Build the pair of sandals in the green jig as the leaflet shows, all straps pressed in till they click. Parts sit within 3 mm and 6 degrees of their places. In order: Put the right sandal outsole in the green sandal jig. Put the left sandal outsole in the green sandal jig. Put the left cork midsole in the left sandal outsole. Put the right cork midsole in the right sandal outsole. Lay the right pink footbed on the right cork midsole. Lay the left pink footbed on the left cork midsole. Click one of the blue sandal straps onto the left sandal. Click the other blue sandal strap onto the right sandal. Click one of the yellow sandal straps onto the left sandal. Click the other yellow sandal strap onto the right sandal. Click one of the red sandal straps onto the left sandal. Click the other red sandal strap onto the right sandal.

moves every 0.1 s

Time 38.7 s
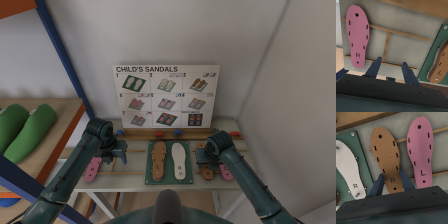C543 R538653332499598517600501500043e573612257 L447646332499600503600501501056e420609262 E500543

L501500500500500500500
hold
L500500500
hold
hold
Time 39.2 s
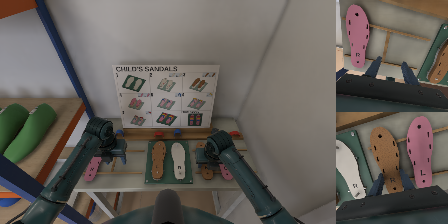C543 R538653332499598517600501500043e573612257 L447646332499600503600501501056e420609262 E500543

R500491500 L491500500
R499483500 L480500500
R490481501 L467501500
R479485501 L458501500
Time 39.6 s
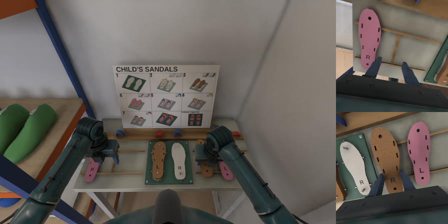C543 R535647332499598517600501500043e572612258 L437646332499600503600501501056e416608261 E500543

R465489501 L455501500
R454493501 L459501500
R452496501e471497514 L470501500
R457498501 L482501500
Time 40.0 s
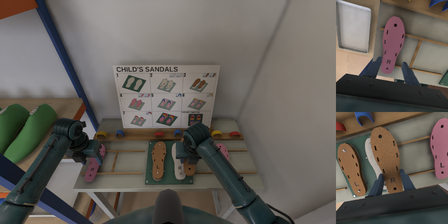C543 R518645332500598517600500500043e562611264 L422647332500600503600500501056e408605258 E500543

R471502500 L493500500
R485505500
R495504500 L500499500
hold
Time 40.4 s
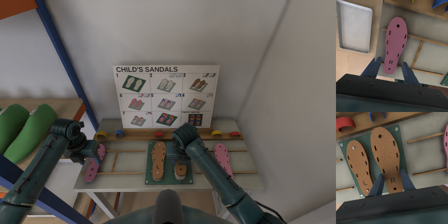C543 R511646332499598517600501500043e556611265 L421646331500600503600500501056e407605257 E500543

hold
hold
R500500500
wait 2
R500504499500499500500
R499508499
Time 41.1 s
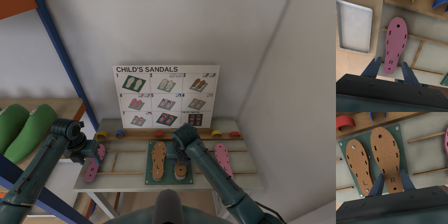C543 R511647332499598517600501501043e556611265 L421646332499600503600501501056e407605257 E500543

R499511499500499499500
R499511500
R500509500
R500507500
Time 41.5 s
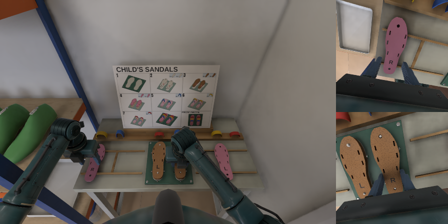C543 R511651332500598517600500502043e556611264 L421646332499600503600501501056e407605257 E500543

R500504500
hold
hold
R500501500500500500513
hold
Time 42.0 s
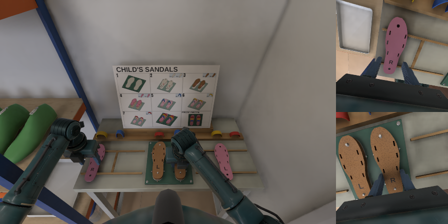C543 R511652332500598517600500502043e556611264 L421646332499600503600501501056e407605257 E500543

hold
hold
R500495500499500500500 L500505499
R500487499497500500500 L500513498
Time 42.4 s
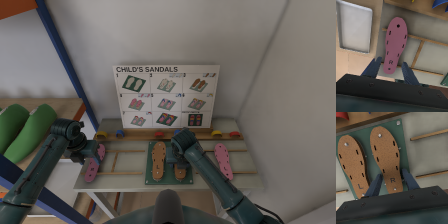C543 R511652332500599517600500502056e556611264 L421647331499600503600501501056e407605257 E500543

R505482499496500500500 L500518498500500500497
R514485499495500500500 L500517500
R528491499495501500500 L500513500500500501500
R541497500495501500500 L500507500
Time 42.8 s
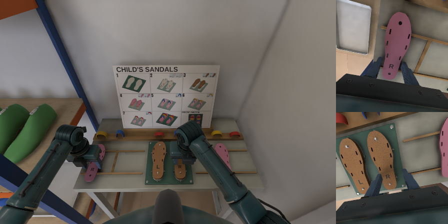C543 R517646332500599510600500501056e559610266 L421654331499600503600501501053e408606256 E500543

R547501500495500500500 L501502500500500500493
R547501500495500500500
R538501499496500500500 L500500500500500500493
R524501499
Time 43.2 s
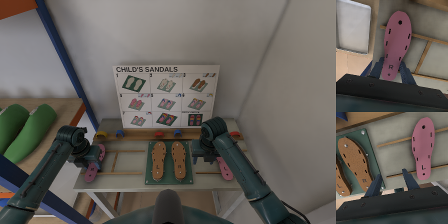C543 R535646331499600504600501501056e569610265 L421654331499600503600501501043e408606256 E500543

R513500500
hold
L500500500500500500493
L500500500500500500504
hold
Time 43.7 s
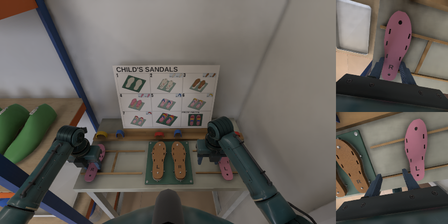C543 R539646331500600503600500501056e571610264 L421654331499600503600501501043e408606256 E500543

hold
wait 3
R499499503501500500500e492502499
R497497505502500500500e479506495
Re468508491
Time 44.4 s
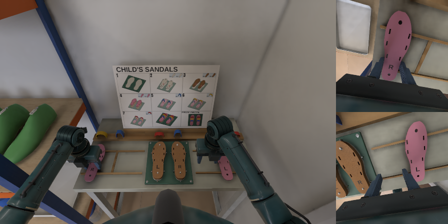C543 R538645333499600505600500501056e567611264 L421654331499600503600501501043e408606256 E500543

R500500500e463507489
R502502496499500500500e465505489
R503503494498500500500e474503491
Re487501496
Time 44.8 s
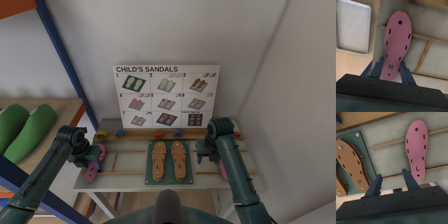C543 R538645332499600504600501501056e553613259 L421654331499600503600501501043e408606256 E500543

hold
R500501500
hold
hold
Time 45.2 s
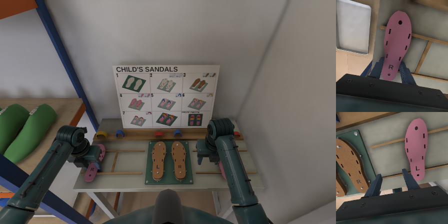C543 R539646331499600504600501501056e552613259 L421654331499600503600501501043e408606256 E500543

R508500500 L500494500
R519500500500500499500 L500485500
R533501500 L509481500
R543502500 L521485500
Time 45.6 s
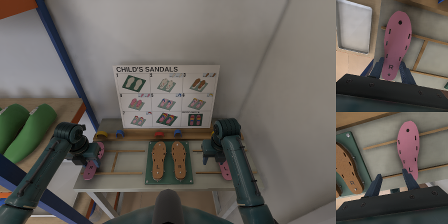C543 R546646331500600504600500501056e557613259 L422649331499600503600501501043e408606256 E500543

R538502501499501500500 L536491501
R526501501 L547496501
R513500500 L554499501
L556499501
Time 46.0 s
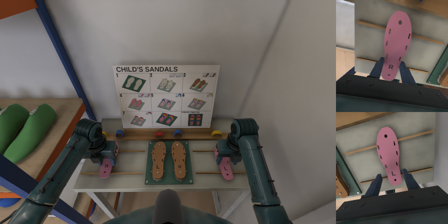C543 R558647332500600503600500500056e563613258 L441647331498600503600502501043e417608260 E500543

R501500500 L556498501
L557499500500500499500
L556499501
L555499501
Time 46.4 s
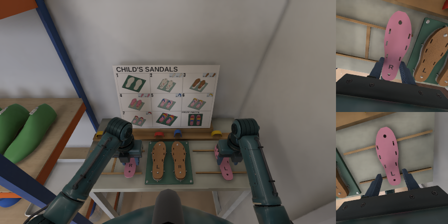C543 R558647332500600503600500500056e563613258 L464647332499600503600501501043e431610266 E500543

L557498501
L557498500
L556498501
L555499501
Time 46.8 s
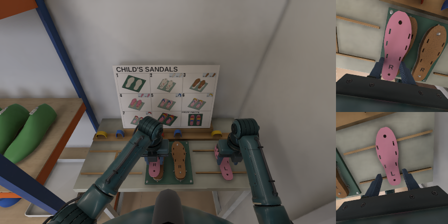C543 R558647332500600503600500500056e563613258 L485646332499600503600501501043e447608271 E500543

L553499501
L549500501
L537502500
L522505500
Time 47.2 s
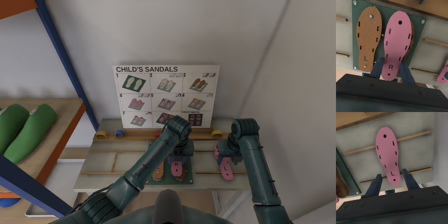C543 R558647332500600503600500500056e563613258 L508646332498600503600502501043e461604274 E500543

L509505500
hold
hold
hold
hold
